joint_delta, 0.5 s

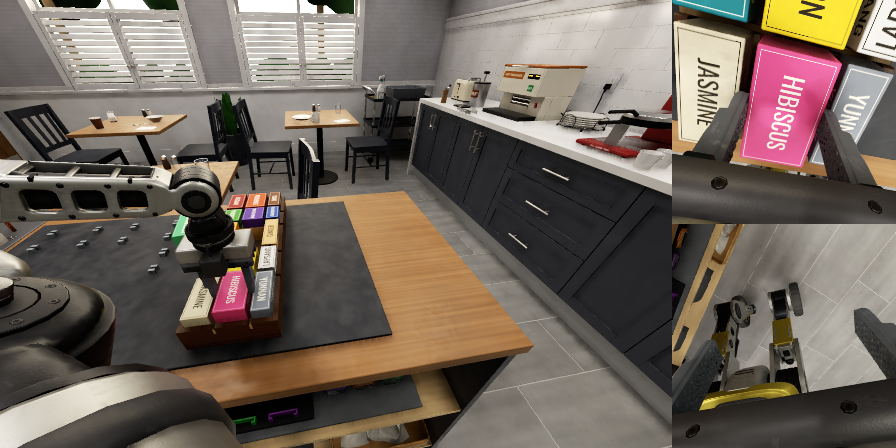R joints 119 55 -88 130 -61 98 -102, 291 -179 266, 0 0 -100, 0 -100 0, 110. L joints 61 107 -72 136 89 -77 74, 245 390 100, 0 0 -100, 70 -72 0, 57. Torso joints 439. Base. Head 35 35. Camera 112 51 469, 66 47 -58, 58 -81 0

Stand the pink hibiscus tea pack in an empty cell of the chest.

L500501500500500501500515 B500500500
